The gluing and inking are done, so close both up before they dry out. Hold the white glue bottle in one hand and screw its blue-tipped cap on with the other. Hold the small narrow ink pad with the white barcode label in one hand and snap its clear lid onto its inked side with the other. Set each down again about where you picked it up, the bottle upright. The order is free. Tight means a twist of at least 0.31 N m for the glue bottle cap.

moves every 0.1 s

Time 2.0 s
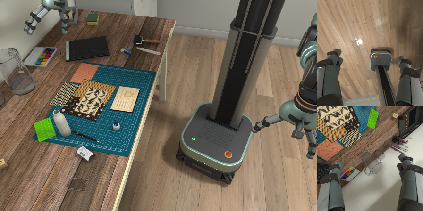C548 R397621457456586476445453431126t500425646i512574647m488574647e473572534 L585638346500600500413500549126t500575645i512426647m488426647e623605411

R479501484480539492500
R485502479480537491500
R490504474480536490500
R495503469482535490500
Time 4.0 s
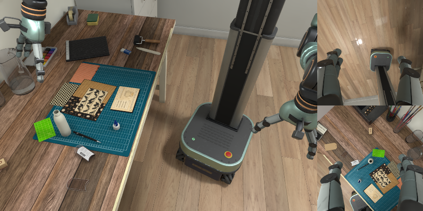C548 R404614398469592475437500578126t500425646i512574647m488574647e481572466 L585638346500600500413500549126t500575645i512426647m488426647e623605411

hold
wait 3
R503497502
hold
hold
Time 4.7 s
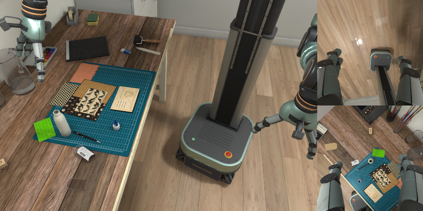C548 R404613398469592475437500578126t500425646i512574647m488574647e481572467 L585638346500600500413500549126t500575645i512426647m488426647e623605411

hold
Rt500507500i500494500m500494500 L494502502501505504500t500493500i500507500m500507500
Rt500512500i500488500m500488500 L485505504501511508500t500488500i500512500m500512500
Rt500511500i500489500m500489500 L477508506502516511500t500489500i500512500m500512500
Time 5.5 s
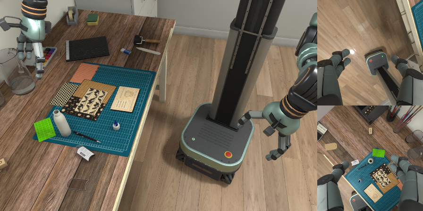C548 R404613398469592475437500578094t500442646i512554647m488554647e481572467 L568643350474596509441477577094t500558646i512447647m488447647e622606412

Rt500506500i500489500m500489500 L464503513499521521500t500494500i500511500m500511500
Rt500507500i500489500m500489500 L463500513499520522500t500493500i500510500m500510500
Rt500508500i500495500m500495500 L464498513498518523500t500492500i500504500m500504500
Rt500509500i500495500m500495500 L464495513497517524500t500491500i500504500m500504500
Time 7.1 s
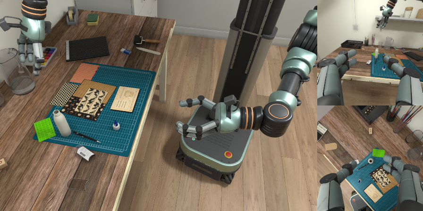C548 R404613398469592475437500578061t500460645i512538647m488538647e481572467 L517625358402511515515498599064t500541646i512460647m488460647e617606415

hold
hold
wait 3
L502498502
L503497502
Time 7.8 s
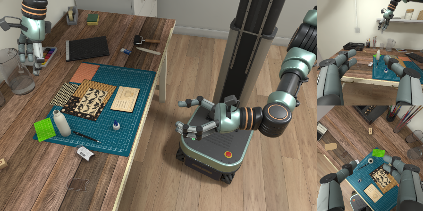C548 R404613398469592475437500578061t500460645i512538647m488538647e481572467 L516624357401507513513500599064t500541646i512460647m488460647e617606416

hold
hold
hold
R502499501 L501500501
R502503501e500504499 L501504501e498503497
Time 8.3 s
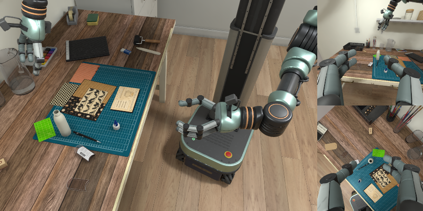C548 R404613398469592475437500578061t500460645i512538647m488538647e481572467 L516624357401507513513500599064t500541646i512460647m488460647e617606416

R502509501e500510499 L501509501e499509497
R502515501e500516499 L502515501e499515497
R502519501e500518499 L501519500e499517496
R502525501e501521499 L501525500e499519496
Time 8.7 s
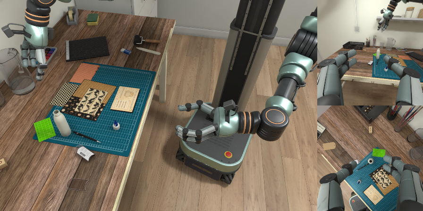C548 R405620398469592475437500578061t500460645i512538647m488538647e481579467 L516631357401507513513500599064t500541646i512460647m488460647e617612416

R502525501e501521499 L501525500e498519496
R502522501e500520498 L502522501e499519497
R502520501e500519498 L502521501e499519497
R502517501e500518498 L502518501e499519497
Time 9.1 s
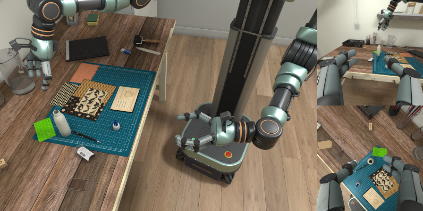C548 R405630398469592475437500578061t500460645i512538647m488538647e481588467 L516641357401507513513500599064t500541646i512460647m488460647e617621416

R502518501e500519498 L502519501e499519497
R501518501e500518498 L501518501e499519497
R501520501e500519498 L501521501e499520497
R501520501e500520498 L501520501e499520497
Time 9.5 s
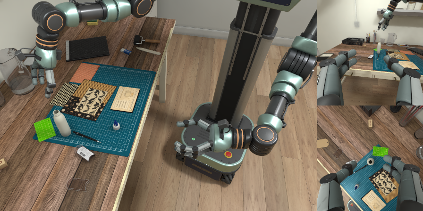C548 R405638398469592475437500578061t500460645i512538647m488538647e481597467 L516649357401507513513500599064t500541646i512460647m488460647e617629416

R502519501e500519498 L501519501e499520497
R502519501e500520498 L502519501e499520497
R502520501e500520498 L502520501e499520497
R502519501e500519498 L502520500e499519497
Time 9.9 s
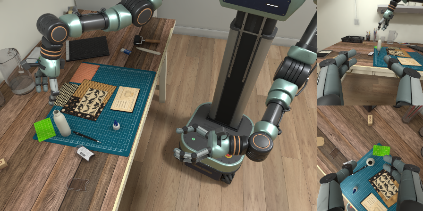C548 R405647398469592475437500578061t500460645i512538647m488538647e481606467 L516657357401507513513500599064t500541646i512460647m488460647e617638416

R502519500e500519498 L501520500e499519497
R501519500e500519498 L501519500e499519497
R501519501e500520498 L501519501e499520498
R502518501e500520499 L501518501e499521498
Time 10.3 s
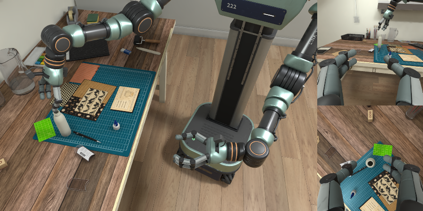C548 R404656398469592475437500578061t500460645i512538647m488538647e481614467 L516667357401507513513500599064t500541646i512460647m488460647e617647416

R502514501e500519498 L501515501e499521499
R502509501e500513498 L501509501e499515499
hold
hold
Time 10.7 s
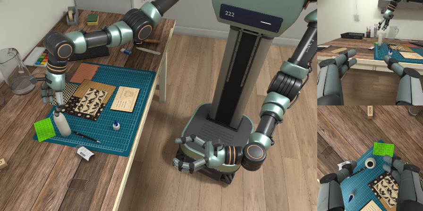C548 R405661398469592475437500578061t500460645i512538647m488538647e481621467 L516672357401507513513500599064t500541646i512460647m488460647e617654416

L502499501
hold
hold
R503509501t500504500i500497500m500497500
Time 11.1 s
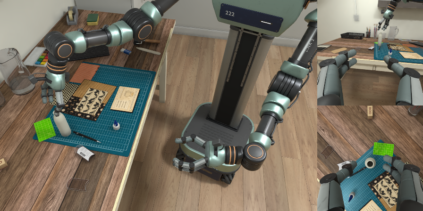C548 R405661398469592475437500578061t500460645i512538647m488538647e481620467 L516672357401507513513500599064t500541646i512460647m488460647e617654416

R505519502t500507499i500495499m500495499
R505528502t500503500i500497500m500497500
R503530501499500500500t500507499i500494499m500494499
R502530501t500499501i500500501m500500501
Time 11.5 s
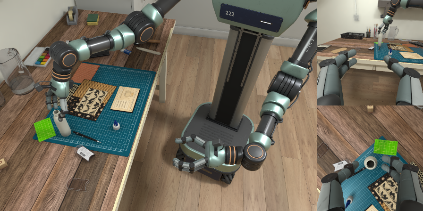C548 R406670398469592475437500578053t500465645i512535647m488535647e482624468 L516672357401507513513500599064t500541646i512460647m488460647e617654416

R501525501i500501500m500501500
R501519501
R502512501
R502506501
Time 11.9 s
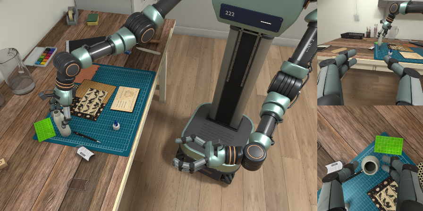C548 R406681398469591474437501578054t500464646i512535647m488535647e483625467 L516672357401507513513500599064t500541646i512460647m488460647e617654416

hold
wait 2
Rt500505500i500495500m500495500
hold
Rt500506500i500495500m500495500
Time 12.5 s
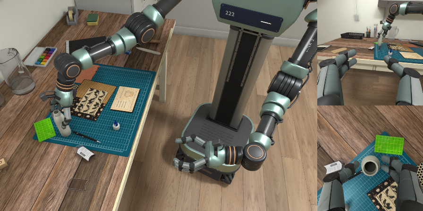C548 R406681398469591474437501578048t500467646i512532647m488532647e483625467 L516672357401507513513500599064t500541646i512460647m488460647e617654416

Rt500506500i500495500m500495500
Rt500506500i500495500m500495500
Rt500506500i500495500m500495500
Rt500506500i500495500m500495500
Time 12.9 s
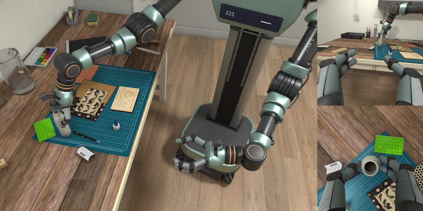C548 R406681398469591474437501578036t500474646i512526647m488527647e483625467 L516672357401507513513500599064t500541646i512460647m488460647e617654416

Rt500501500i500495500m500499500
Rt500503499i500499500m500499500
Rt500509497i500495498m500494498
Rt500515495i500491497m500489497
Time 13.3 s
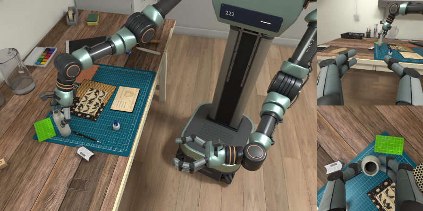C548 R406681398469591474437501578033t500475646i512525647m488527647e483625467 L516672357401507513513500599064t500541646i512460647m488460647e617654416

Rt500518493i500487496m500486496
Rt500517494
hold
Rm500486496
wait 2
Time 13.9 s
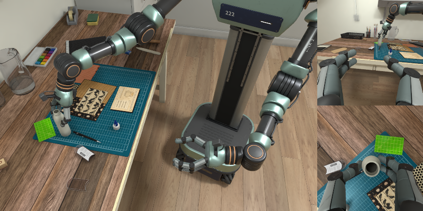C548 R406682398469591474437500578032t500477645i512525646m488526647e483625467 L516672357401507513513500599064t500541646i512460647m488460647e617654416

R502489501 L499500497
R503480500 L496502494
R512473496500498500500 L495502492
R524474491501495500500 L497502494501500500500
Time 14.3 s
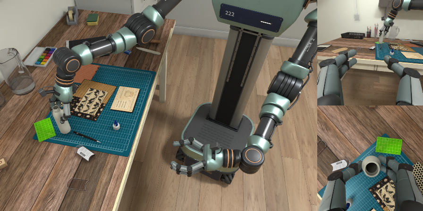C548 R407675398469592474436501577032t500477645i512525646m488526647e483626468 L514673355401507513513500599064t500541646i512460647m488460647e615652413

R537482485501492500500 L499499496
R546490481501490500500 L501499499
R551496478501489499500
R549497478500489499500
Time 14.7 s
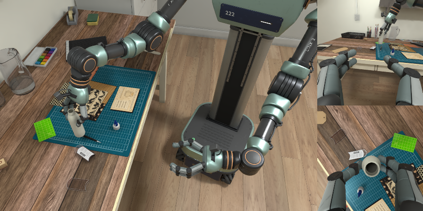C548 R427671389474592471425500567032t500477645i512525646m488526647e490633467 L514673354401507513513499599064t500541646i512460647m488460647e615650411

R550498478500488499500
R550498479500488500500
R551497478500489500500
R551497478500489499500
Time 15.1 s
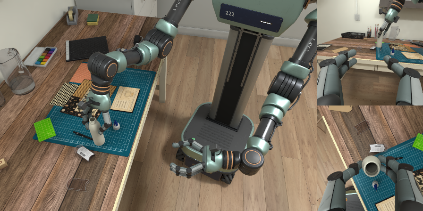C548 R447670379479592467416500554032t500477645i512525646m488526647e500639463 L514673354401507513513499599064t500541646i512460647m488460647e615650411

R550496478500489499500
R549497479500489500500
R551498479500488500500
R549498479500488500500
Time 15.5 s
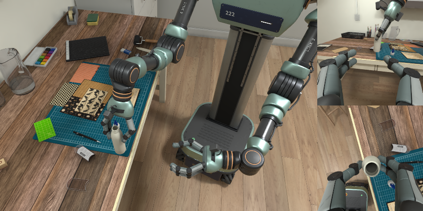C548 R468670370485592464408500539032t500477645i512525646m488526647e512642458 L514673354401507513513499599064t500541646i512460647m488460647e615650411

R550497478499489500500
R549497479499489500500
R547498480499489500500
R544498481499490500500
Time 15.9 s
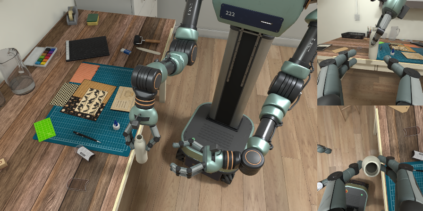C548 R488669361491592461403500524032t500477645i512525646m488526647e525641452 L514673354401507513513499599064t500541646i512460647m488460647e615650411

R536498485499492500500
R525498490499494500500
R514498495
hold
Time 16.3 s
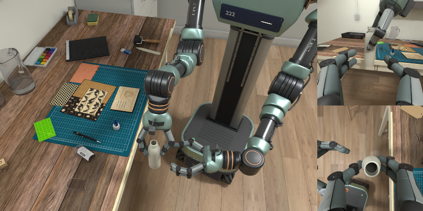C548 R497669356493591460401500517032t500477645i512525646m488526647e531640449 L514673354401507513513499599064t500541646i512460647m488460647e615650411

hold
hold
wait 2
R499499501
hold
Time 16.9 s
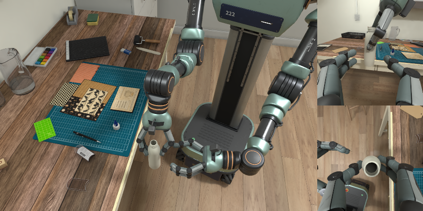C548 R497669356493591460401500517032t500477645i512525646m488526647e531640449 L514673354401507513513499599064t500541646i512460647m488460647e615650411

hold
hold
R501498502500500501500 L492499502t500496500i500504500m500504500
L484499504t500495500
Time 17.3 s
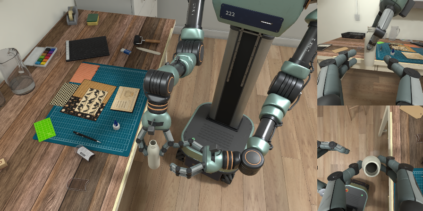C548 R497669356493591460401500517032t500477645i512525646m488526647e531640449 L514674354401507513513499599064t500541646i512460647m488460647e614650411

L476499505499501500500t500484497i500512498m500512498
L474500505t500496500i500503500m500503500
L474499505t500502500
L479500505t500506501i500497501m500497501
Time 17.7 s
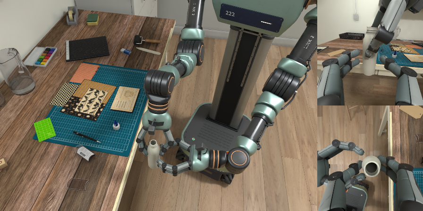C548 R497669357493591460401500517032t500477645i512525646m488526647e532640449 L502674356401507514514500599049t500533645i512467646m488467646e606643408

L484498504
L488498503
L494499502
hold
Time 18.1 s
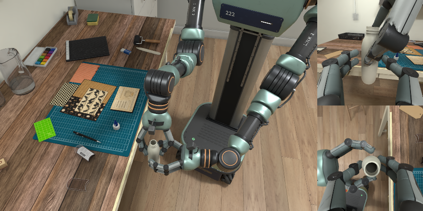C548 R497669357493591460401500517032t500477645i512525646m488526647e532640449 L497674356401507514514500599053t500536645i512466647m488466647e602638404

hold
hold
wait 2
L501497502
hold
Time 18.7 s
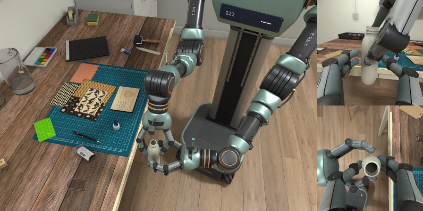C548 R497669357493591460401500517032t500477645i512525646m488526647e532640449 L497674356401507514514500599053t500536645i512466647m488466647e602638404

Rt500515495i500487496
hold
hold
Lt500495500i500505500m500505500
hold
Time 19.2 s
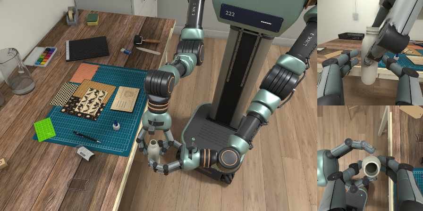C548 R497669357493591460401500517032t500476645i512525646m488526646e532640449 L497674356401507514514500599053t500536645i512466647m488466647e602638405

L502498502t500495500i500505500m500505500
Lt500495500i500505500m500505500
Lt500495500i500505500m500505500
Lt500495500i500505500m500505500
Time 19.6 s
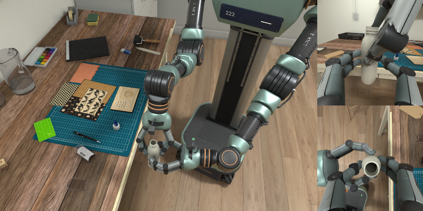C548 R497669357493591460401500517032t500476645i512525646m488526646e532640449 L497674356401507514514500599039t500529645i512473647m488472647e602638405

Lt500495500i500505500m500501500
Lt500494499i500505499m500505499
Lt500480493i500515495m500516495
Lt500469485i500525490m500526490
Lt500466483i500527489m500528489
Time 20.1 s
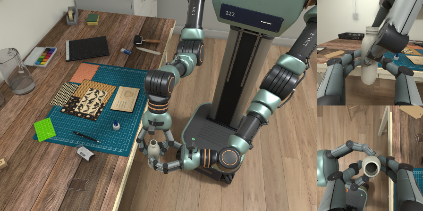C548 R497669357493591460401500517032t500476645i512524646m488526646e532640449 L497674356401507514514500599033t500525645i512475646m488474646e602638405

R500499501 Lt500466483i500528489m500529489
hold
Lt500467484
hold
Rt500508498i500494498m500493498
Rt500501500i500499500m500499500
R500499501t500499500i500502500m500502500
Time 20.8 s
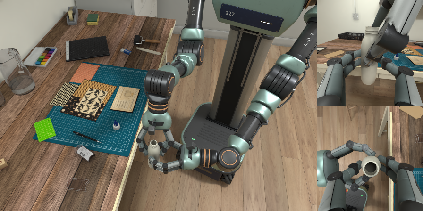C548 R497669357493591460401500517033t500475645i512524646m488526646e532640449 L497674356401507513514500599032t500524645i512475646m488475646e602638405

Rt500498500i500503500m500503500
Rt500497500i500504500m500504500
Rt500491499i500508500m500508500
Rt500489499m500506500
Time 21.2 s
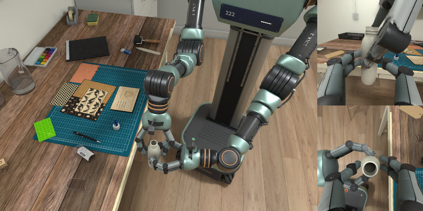C548 R496669357493591460401500517046t500468645i512531646m488532647e532640449 L497674356401507514514500599032t500524645i512475646m488475646e602638405

Rt500493500i500506500
hold
hold
R501493501t500501500
R501482501
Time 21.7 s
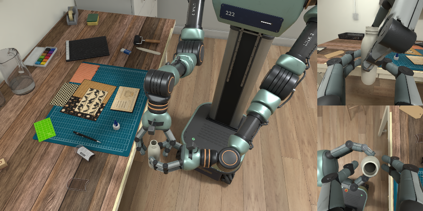C548 R496669357493591460401500517054t500463646i512535646m488534646e531640449 L497674356401507514514500599032t500524645i512475646m488475646e602638405

R501469501
R500458502500499500500
R496462507502493503500
R489477515505483506500
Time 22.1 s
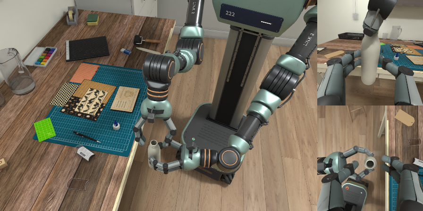C548 R496656357493591460401499516053t500464645i512535646m488534646e530636446 L497674356401507514514500599032t500524645i512475646m488475646e602638405

R483495521507476509500
R481506523507473509500
R481513524507472509500
R482514523507472508500
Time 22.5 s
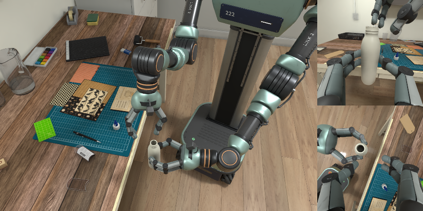C548 R490655365494594466403487481053t500464645i512535646m488534646e523638449 L497674356401507514514500599032t500524645i512475646m488475646e602638405

R483515523507473508500
R482515523507472508500
R482514523507472507500
R482514523507472506500
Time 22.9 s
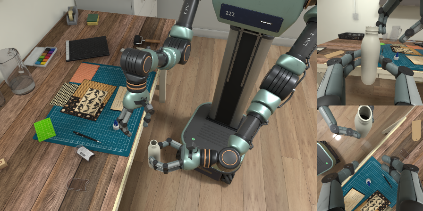C548 R481662376496597475423481439053t500464645i512535646m488534646e517640454 L497674356401507514514500599032t500524645i512475646m488475646e602638405

R482515523507472506500
R482514523507471505500
R482513522507472505500
R482514523506471504500
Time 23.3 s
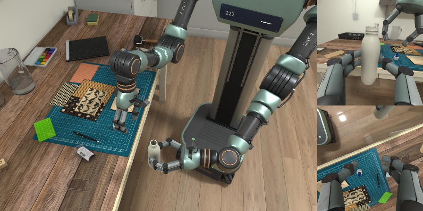C548 R473669385497599483456484412053t500464645i512535646m488534646e511642459 L497674356401507514514500599032t500524645i512475646m488475646e602638405

R483514522506472503500
R483514523506472503500
R482514522506471503500
R482514523506470502500
